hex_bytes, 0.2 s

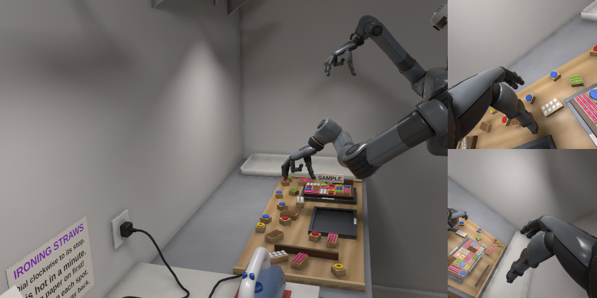R 496 180 1881, 0 100 0, -96 0 28, 90, tips 17 -7 123, 28 99 125, 6 100 125, -13 41 67. L 284 559 1639, -1 100 0, 98 1 -19, 90, tips 17 7 123, 28 -99 125, 6 -100 125, -13 -40 67. Base. Camera 709, -1 26 97, 100 3 0

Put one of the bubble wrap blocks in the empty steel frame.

8A48B29C88038036D842480082E7FC7F879E8018007A48008008008005F97DC84D7FC7FE9354268007D27FC7F786980180085C800800800800800800800
